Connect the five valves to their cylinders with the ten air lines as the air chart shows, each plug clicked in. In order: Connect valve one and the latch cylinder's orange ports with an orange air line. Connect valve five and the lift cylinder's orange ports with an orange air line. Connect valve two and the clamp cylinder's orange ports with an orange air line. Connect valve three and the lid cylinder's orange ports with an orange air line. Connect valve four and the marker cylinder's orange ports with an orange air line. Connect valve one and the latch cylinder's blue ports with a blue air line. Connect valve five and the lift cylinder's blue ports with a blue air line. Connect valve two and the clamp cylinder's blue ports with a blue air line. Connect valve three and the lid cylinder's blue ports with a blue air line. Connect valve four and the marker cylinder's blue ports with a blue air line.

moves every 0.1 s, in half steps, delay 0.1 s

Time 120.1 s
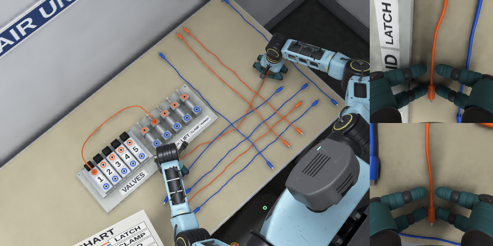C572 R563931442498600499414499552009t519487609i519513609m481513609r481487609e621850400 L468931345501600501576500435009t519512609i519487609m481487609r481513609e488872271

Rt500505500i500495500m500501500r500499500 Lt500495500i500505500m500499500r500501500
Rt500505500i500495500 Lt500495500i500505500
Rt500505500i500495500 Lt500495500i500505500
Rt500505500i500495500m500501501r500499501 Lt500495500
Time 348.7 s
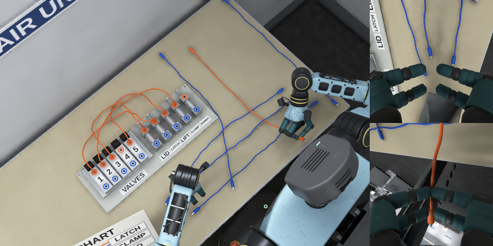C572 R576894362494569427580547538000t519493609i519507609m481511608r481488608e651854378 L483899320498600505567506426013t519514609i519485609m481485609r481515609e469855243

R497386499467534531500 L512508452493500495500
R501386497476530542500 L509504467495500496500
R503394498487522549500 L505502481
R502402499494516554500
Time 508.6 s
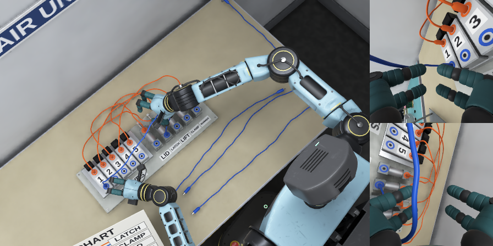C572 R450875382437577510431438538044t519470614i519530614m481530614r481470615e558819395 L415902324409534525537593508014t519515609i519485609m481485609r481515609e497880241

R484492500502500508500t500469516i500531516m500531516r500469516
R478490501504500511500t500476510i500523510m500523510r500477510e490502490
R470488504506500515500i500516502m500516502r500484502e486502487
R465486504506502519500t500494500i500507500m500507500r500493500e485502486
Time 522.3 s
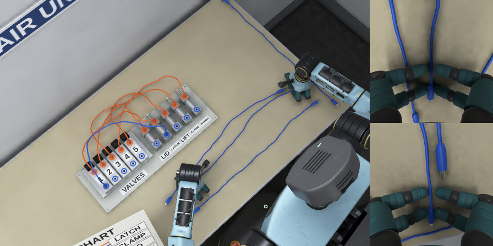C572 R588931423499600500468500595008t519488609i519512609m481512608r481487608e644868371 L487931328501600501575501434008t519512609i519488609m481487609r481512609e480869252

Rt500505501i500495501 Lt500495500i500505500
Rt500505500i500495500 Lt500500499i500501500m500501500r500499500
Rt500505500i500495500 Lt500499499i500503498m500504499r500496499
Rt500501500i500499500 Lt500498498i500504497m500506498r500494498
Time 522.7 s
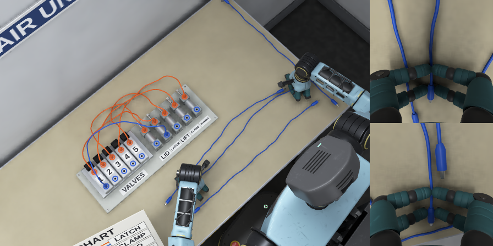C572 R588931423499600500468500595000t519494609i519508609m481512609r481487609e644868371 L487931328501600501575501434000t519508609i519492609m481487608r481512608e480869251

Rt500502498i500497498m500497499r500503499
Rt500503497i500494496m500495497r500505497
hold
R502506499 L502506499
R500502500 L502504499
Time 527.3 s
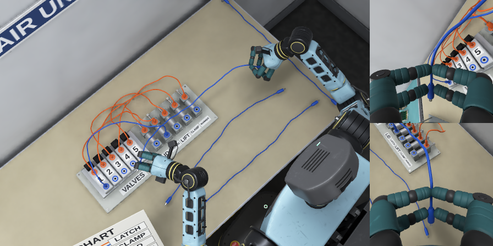C572 R539875422438579497492498600000t519494609i519507609m481511608r481488608e624873381 L443869341416538538547586518000t519507608i519493608m481488609r481511609e493878247

R417442508491518512500 L464450542525470463500e492484615
R414446508491518512500 L464456546532486459500e492480595
R414454508490518510500 L466462549536502458500e492480571
R415462505489518509500 L469468550536514458500e490480552
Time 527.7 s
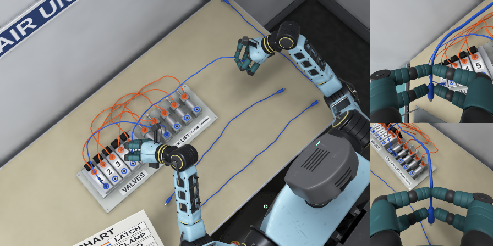C572 R526866424433574499502504600000t519494609i519507609m481511608r481488608e613871388 L437862348419550531559571537000t519507608i519494608m481488609r481511609e492877266

R416468502491518508500 L471474549533522458500
R417474499491518508500 L472478548529530458500
R415480496491518508500 L472482548524534458500
R411484494489516509500 L474484547518538460500
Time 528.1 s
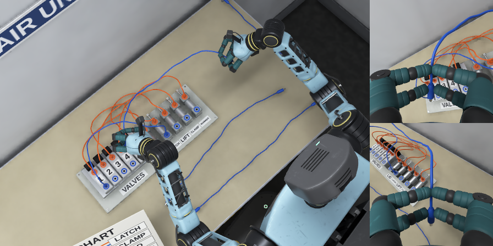C572 R513861425431572501511509599000t519494609i519507609m481511608r481488608e602869391 L432859356435560547576551541000t519507608i519494608m481488609r481511609e490873274

R402488490488516511500 L475488549511540459500
R394494485488516516500 L476496551507538459500
R390510478495510524500 L487512554502528464500
R394528469503500533500 L499530551505518472500
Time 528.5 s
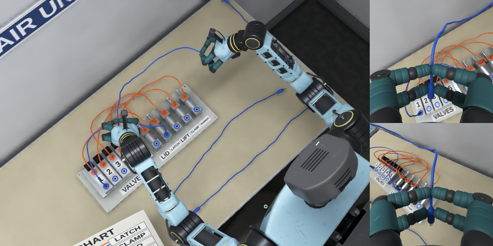C572 R495859424426567502520518596000t519494609i519507609m481511608r481488608e590867391 L428858366464569563593526524000t519507608i519494608m481488609r481511609e485866281

R423546461513488539500 L520548544515510489500
R453558458521480541500 L536562530530506504500
R480564454526476541500 L549570518541508516500
R494566450528476541500 L552570507547512521500
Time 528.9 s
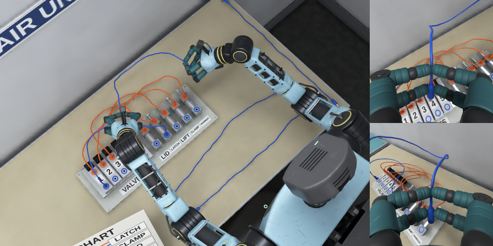C572 R482865419416554501512516598000t519494609i519507609m481511608r481488608e587873384 L430864373473567569596518520000t519507608i519494608m481488609r481511609e487866284

R500566447528480541500 L550568499549514525500
R500564447527486540500 L545566495551514524500m500505497
R497562446526494541500 L540564489553510520500
R494558446523500540500 L535560485557504518500
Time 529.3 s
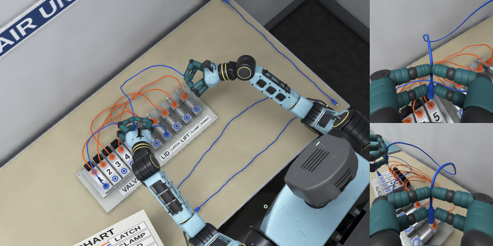C572 R481875411406533497497502600000t519494609i519507609m481511608r481488608e595880374 L438875375472543586595524518000t519507608i519494608m481489609r481511609e500879273

R491554445518508540500 L524556477555494515500
R488548447515516538500 L514550471553480511500i500503498
R484544449508524530500 L502546464545466506500t500497499i500504498
R478538450504530523500 L493542460537456500500r500498499
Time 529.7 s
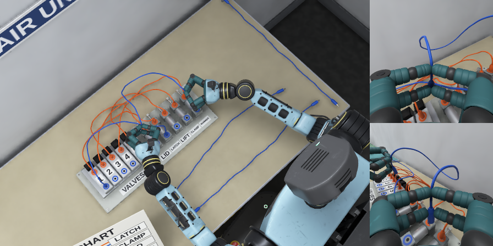C572 R479884401400509503502489599000t519494609i519507609m481511608r481488608e600885363 L443884372467509594592526529000t519507608i519494608m481493607r481507607e509885262

R474532450500534516500 L488538459528450493500
R469528451495536512500 L484534461523448487500t500497498m500502500
R468528452492540509500 L484532461518446483500i500505497e549506513
R465528451491542508500 L484532461516448479500e562504531
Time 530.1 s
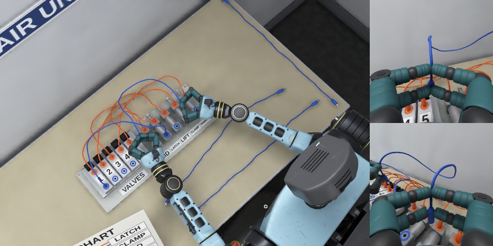C572 R475889395402500519519490598000t519494609i519507609m481511608r481488608e597888349 L440889366446497584583517553000t519507609i519494609m481493607r481506607e515887258

R472538451490542506500 L488540459511452475500e572502542
R478546453491538505500e480498518 L493546460507458473500t500496498r500498499e577498546
R491548461495528503500e486498520 L502548467503470477500e554498529
R500540472497516502500 L506542474501480486500e529498511
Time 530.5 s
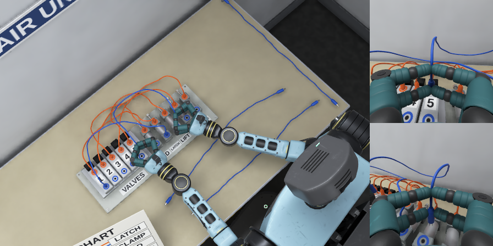C572 R469896387410498543543497590000t519494609i519507609m481511608r481488608e593887345 L437896358424501565565501576000t519507609i519494609m481493607r481507607e526887263

R503526482 L506528483m500502499
hold
R502504496
hold
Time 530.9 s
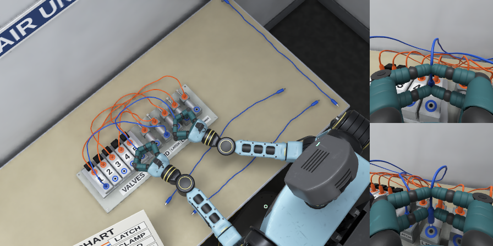C572 R469900384412498548548498588000t519494609i519507609m481511608r481488608e592887347 L438901356420504560560498580000t519506609i519494609m481493607r481506607e529887263

hold
hold
hold
hold
L503498501
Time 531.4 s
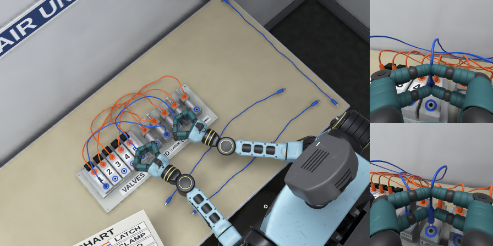C572 R470900384412498548548498588000t519494609i519507609m481511608r481488608e593887347 L438901356420504560560498580000t519506609i519494609m481493607r481506607e529887263

hold
hold
hold
hold
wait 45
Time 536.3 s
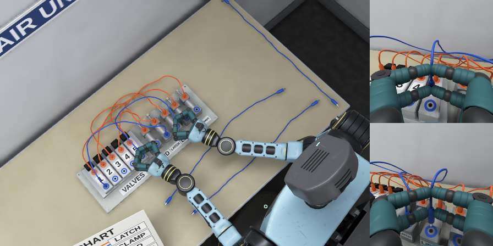C572 R470900384412498548548498588000t519494609i519507609m481511608r481488608e593887347 L438901356420504560560498580000t519506609i519494609m481493607r481506607e529887264

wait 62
R502500499
R502506499501502502500
R503512498499502503500
R503514498
R504516500
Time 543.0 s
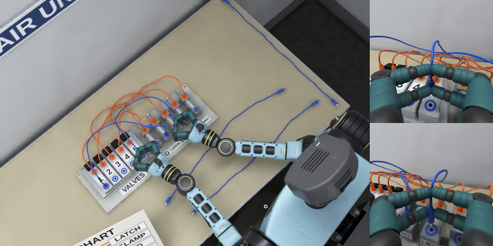C572 R470902384412498548548499588000t519494609i519507609m481511608r481488608e592887348 L438901356420504560560498580000t519506609i519494609m481493607r481506607e529887264

R503514501
R502514499
R500512500
R500512500
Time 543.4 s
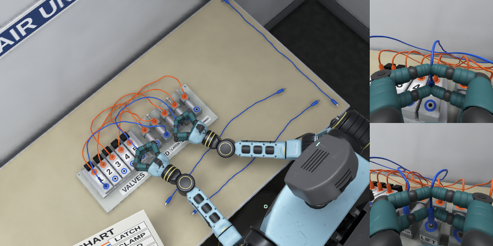C572 R470904384413497548548499587000t519494609i519507609m481511608r481488608e592887350 L438901356420504560560498580000t519506609i519494609m481493607r481506607e529887264

R502510499
R502508499
R502506499
hold
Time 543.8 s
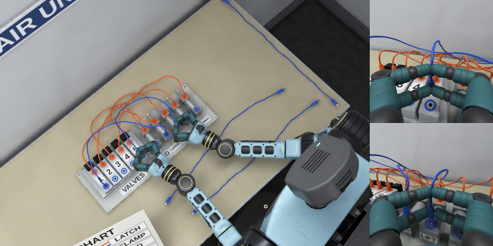C572 R470906384413497548548499587000t519494609i519507609m481511608r481488608e591887351 L438901356420504560560498580000t519506609i519494609m481493607r481506607e529887264

hold
hold
hold
Re500498523
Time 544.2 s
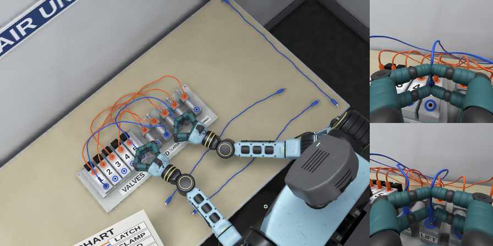C572 R470906384413498548548499587000t519494609i519507609m481511608r481488608e591887351 L438901356420504560560498580000t519506609i519494609m481493607r481506607e529887264

R502502499501500502500r500504498e499496535
Rt500501499i500498498m500498499r500503499e498496533
R502504499t500496500i500503499m500501500r500499500
R500504500499500498500t500492500i500507500m500504501r500497501
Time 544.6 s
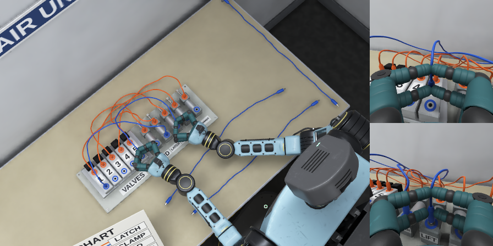C572 R470906384413497548548499587000t519494609i519507609m481511608r481488608e591886354 L438901356420504560560498580000t519506609i519494609m481493607r481506607e529887264

R499502498497500495500t500492500i500508500m500504501r500497501
R496498500493500488500i500506501m500504501r500497501
R496496500489500481500m500502501r500499501
R495496503486500476500e497504442
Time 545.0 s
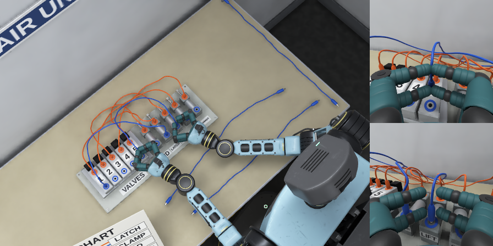C572 R469907384413502549549499587013t519486609i519514609m481515609r481485609e591886354 L438901356420504560560498580000t519506609i519494609m481493607r481506607e529887264

R497496502486500476500
R497494502490500483500
Re494498485
hold
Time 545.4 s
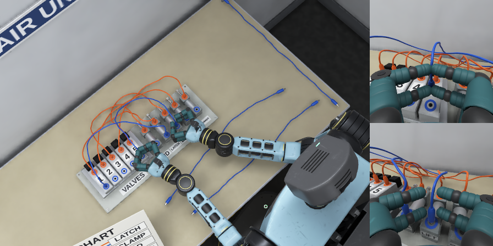C572 R468907385414516548549500587014t519485609i519515609m481515609r481485609e591887346 L438901356420504560560498580000t519506609i519494609m481493607r481506607e529887264

R502500499499500498500
hold
hold
hold
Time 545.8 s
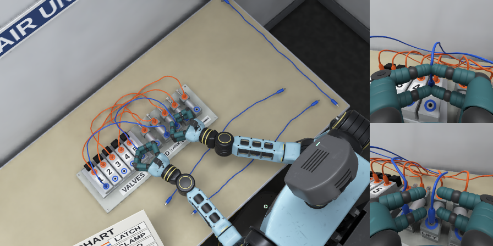C572 R468907385414517548549500587014t519485609i519515609m481515609r481485609e590887345 L438901356420504560560498580000t519506609i519494609m481493607r481506607e529887264

R502498499t500505501i500495500m500495500r500505500
R501496502
Rt500505500i500495500m500495500r500505500
Rt500505499i500495500m500500499r500500499
Rt500505500i500495500m500501499
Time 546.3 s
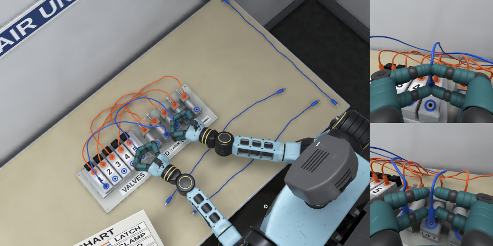C572 R468907385414517548549500587004t519490609i519510609m481512610r481488610e590887345 L438901356420504560560498580000t519506609i519494609m481493607r481506607e529887264

R502496499t500505500i500495500
R502498496t500505499i500495499
R504500495t500503497i500495496m500495497r500505497
R502504496t500508492i500487489m500486491r500513491
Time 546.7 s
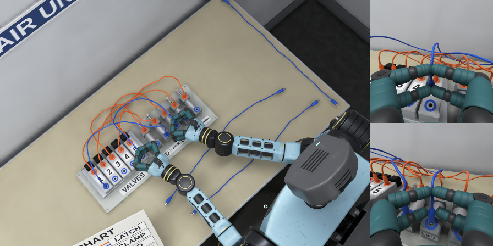C572 R468906385414517548549500587000t519494611i519508611m481514609r481487609e590887345 L438901356420504560560498580000t519506609i519494609m481493607r481506607e529887264

R502508499t500513488i500481481m500480484r500519484
R500514500t500513487i500480480m500480482r500519482
R500520500t500512490r500519483
R500524500i500482482
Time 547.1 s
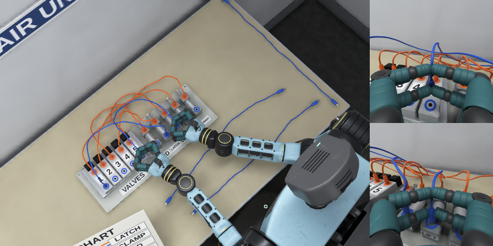C572 R468907385414517548548500587000t519495608i519506608m481511608r481490608e590887345 L438901356420504560560498580000t519506609i519494609m481493607r481506607e529887264

R500526500
hold
hold
R499510503m500482484
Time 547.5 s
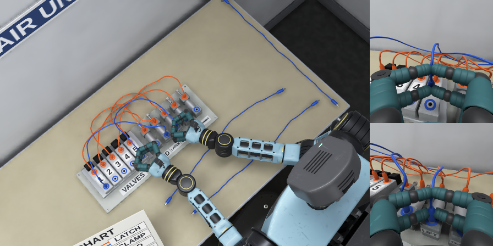C572 R468909385414517548548500588000t519496608i519506608m481510608r481490607e589886345 L438900356420504560560498580000t519506609i519494609m481493607r481506607e529887264

R499508503
R499506503
hold
hold
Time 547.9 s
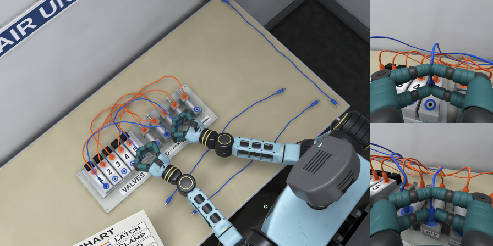C572 R468909385414518548548500588000t519496608i519506608m481510608r481490607e589887345 L438900356420504560560498580000t519506609i519494609m481493607r481506607e529887264

hold
R501504502t500511490r500518484
R503502501t500507493i500487488m500486489r500513489
R508500498t500497499i500498496m500496497r500504497
R514496492t500491501i500507500m500503501r500496501
R529490483t500490502i500509501m500504501r500496501
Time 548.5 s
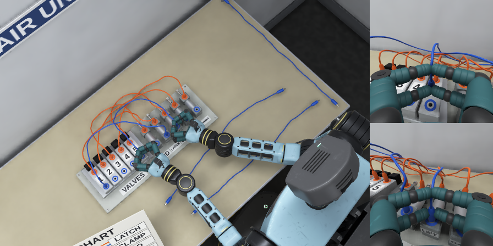C572 R468909385414518548548500588000t519494607i519506608m481511608r481489608e590887345 L438901356420504560560498580000t519506609i519494609m481493607r481506607e529887264

R543484475t500492502i500509501m500504501r500496501
R553476472i500504501
R553476472t500499500m500501500r500499500
R537484481t500501500
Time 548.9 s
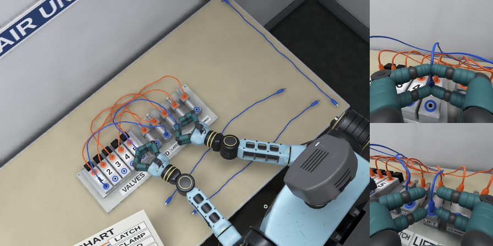C572 R474907381414518548548500587014t519484609i519515609m481515609r481485609e596888343 L438901356420504560560498580000t519506609i519494609m481493607r481506607e529887264

R519492489m500499500
hold
hold
hold
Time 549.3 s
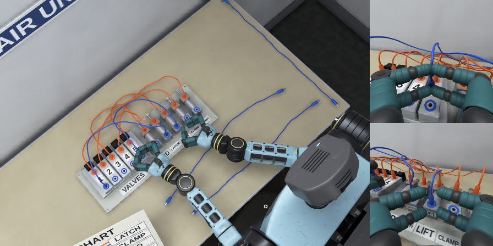C572 R478905379414517548548500587013t519485609i519515609m481515609r481485609e601888342 L438901356420504560560498580000t519507609i519494609m481493607r481506607e529887264

R503498498
hold
Le485502490
Le473504481
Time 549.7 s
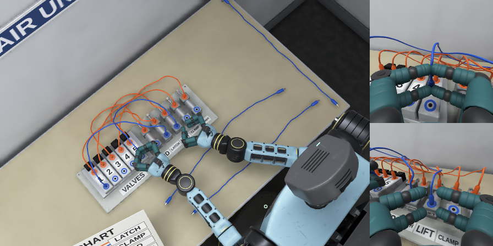C572 R478905379414517548549500587013t519485609i519515609m481514609r481485609e601888342 L438901356420504560560498580000t519507609i519494609m481493607r481506607e529887264

L501500497499500498500e472502479
L502500496498500497500e482502485
L504502495496498493500
L507504496493498492500
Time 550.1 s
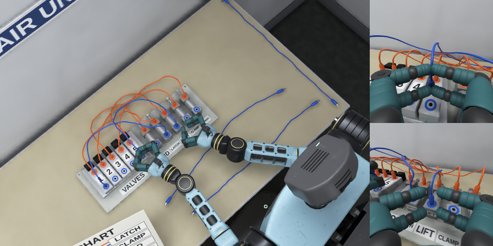C572 R478905379414517548549500587013t519485609i519515609m481514609r481485609e601888342 L438901356420506560560498580000t519507609i519494609m481493607r481506607e526888261

L507504496490498490500
L507506496489498488500e513500506
L504508495488498486500
L503508498488500486500
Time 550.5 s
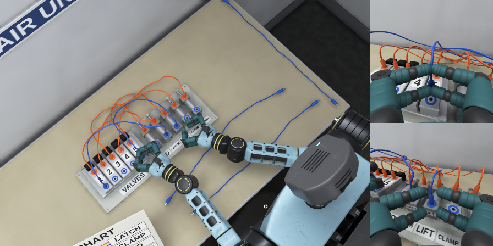C572 R478905379414517548549500587013t519485609i519515609m481514609r481485609e601888342 L438902355420512558559499581000t519507609i519494609m481493607r481506607e528888261

L502508499486500487500
L501508502488500486500
L501506502490500490500
L501504502493500492500
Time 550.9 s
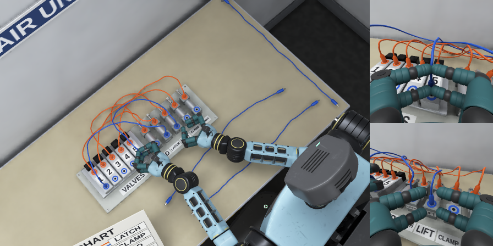C572 R478905379414517548549500587013t519485609i519515609m481514609r481485609e601888342 L439904355421522557558500581000t519507609i519494609m481493607r481506607e524888260

L503502501495500496500
L502500499
hold
hold
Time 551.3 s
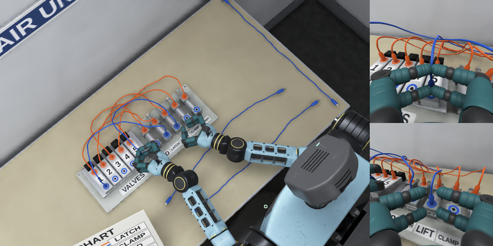C572 R478905379414517548549500587013t519485609i519515609m481514609r481485609e601888342 L439904355422527556558501581000t519507609i519494609m481493607r481506607e522888259

hold
L500500500
L500502500
L500504500
L502506499
hold
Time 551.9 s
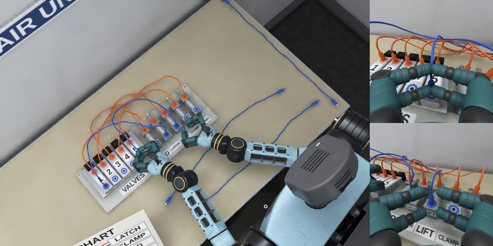C572 R478905379414517548549500587013t519485609i519515609m481514609r481485609e601888342 L438905355422527556558501581000t519507609i519494609m481493607r481506607e522888260

L502504499
hold
Lr500498500
L502502499t500497498m500501500
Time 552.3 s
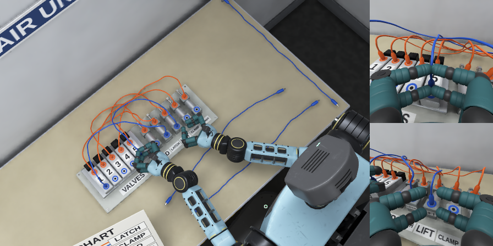C572 R478905379414517548549500587013t519485609i519515609m481514609r481485609e601888342 L438906355422527556558501581000t519507609i519494609m481493607r481506607e522888260

hold
Lt500496498m500502499r500498499
Lt500497498
hold
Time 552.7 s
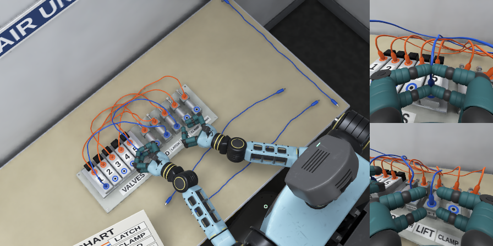C572 R478905379414517548549500587013t519485609i519515609m481514609r481485609e601888342 L438906355422527556558501581000t519507609i519494609m481493608r481506608e522888260

hold
hold
hold
hold
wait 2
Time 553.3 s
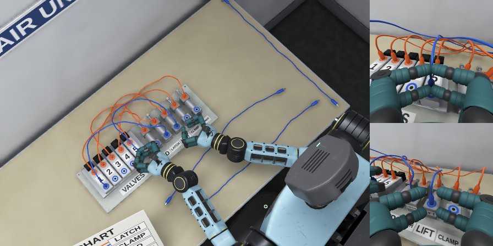C572 R478905379414517548549500587013t519485609i519515609m481514609r481485609e601888342 L438906355422527556558501581000t519506609i519494609m481493608r481506607e522888260

hold
hold
hold
Lt500497498
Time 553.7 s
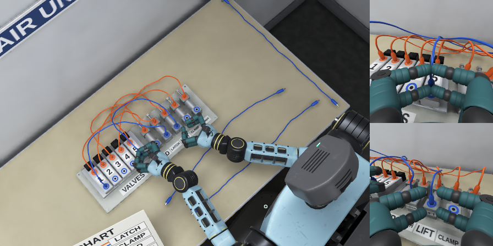C572 R478905379414517548549500587013t519485609i519515609m481514609r481485609e601888342 L438906355422527556558501581000t519506609i519494609m481493608r481506607e522888260

hold
hold
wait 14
Lt500497498
hold
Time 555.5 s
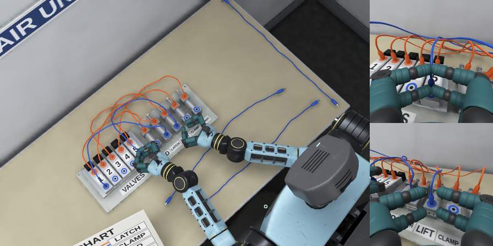C572 R478905379414517548549500587013t519485609i519515609m481514609r481485609e601888342 L438906355422527556558501581000t519506609i519494609m481493608r481506607e522888260

R500500500495500503500
R501500497489502509500 Lt500496498i500505497
R500500496476504518500
R497500495464508530500 Lr500497499
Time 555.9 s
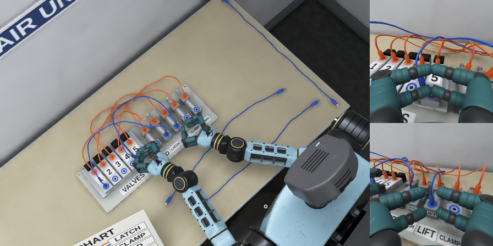C572 R478905379414517548549504587013t519485609i519515609m481514609r481485609e601888341 L438906355422527556558501581000t519506609i519494609m481493608r481506607e522888260

R494500494449510541500 Lm500503498
R493502492437512548500 Li500506496r500497498
R492504491432514551500
R492502493432514551500 Lt500499499i500503498m500501500r500500499
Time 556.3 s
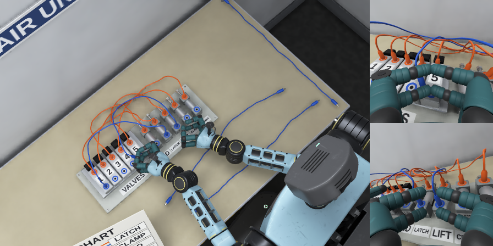C572 R477905378413511549549539578013t519485609i519515609m481514609r481485609e599887334 L438906355422527556558501581000t519505609i519494609m481493608r481506608e522888260

R495500496452510537500 Li500502498m500501500r500501500
Lm500501500
R502498499489502509500 Lt500499498r500499499
L502498499
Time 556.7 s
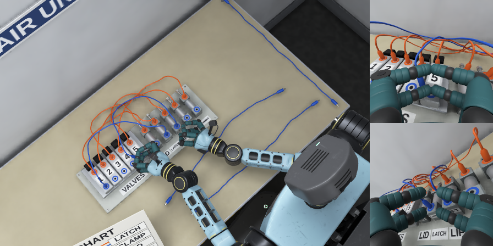C572 R476905378414507551542566562013t519485609i519515609m481514609r481485609e598888336 L438906355422527556558501581000t519506609i519494609m481493608r481507608e522888260

hold
R502500499 Lt500499499
Li500502499r500498500
hold
Li500501499
L501498497499498498500t500502500i500499499m500499500r500501500
L499498498499496494500t500508500i500493500m500494500r500506500
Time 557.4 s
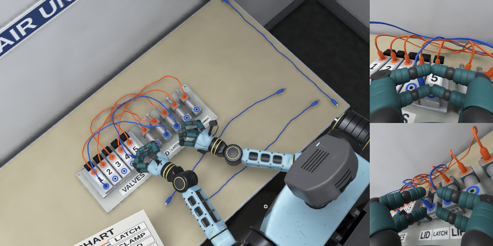C572 R476905378414507551542567561013t519485609i519515609m481514609r481485609e598888337 L438906355422527556558501581000t519507609i519494609m481493608r481507608e522888260

L494498497499492487500t500512501i500488501m500490501r500510501
L491500496498488480500i500489501r500509501
L485500495498482473500
L484500493497478467500t500502500m500497500r500503500
